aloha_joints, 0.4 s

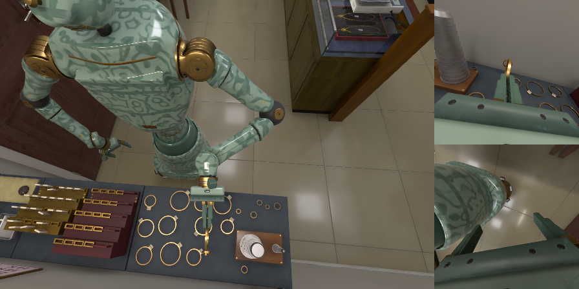R joints 6 55 -73 85 -138 31 0, 127 -320 546, -10 23 -97, 48 -84 -25, 110. L joints 24 57 -48 126 -7 -68 -78, 523 278 956, 97 4 -24, 4 -100 1, 5. Torso joints 327. Base. Camera 539 338 1650, -40 -6 -92, -6 100 -4
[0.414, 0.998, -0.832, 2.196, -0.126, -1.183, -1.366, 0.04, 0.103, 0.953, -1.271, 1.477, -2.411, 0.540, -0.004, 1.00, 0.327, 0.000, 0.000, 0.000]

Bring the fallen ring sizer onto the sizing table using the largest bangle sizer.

[0.440, 1.064, -0.841, 2.154, 0.008, -1.111, -1.415, 0.02, 0.103, 0.953, -1.271, 1.477, -2.411, 0.540, -0.005, 1.00, 0.327, 0.000, 0.000, 0.001]
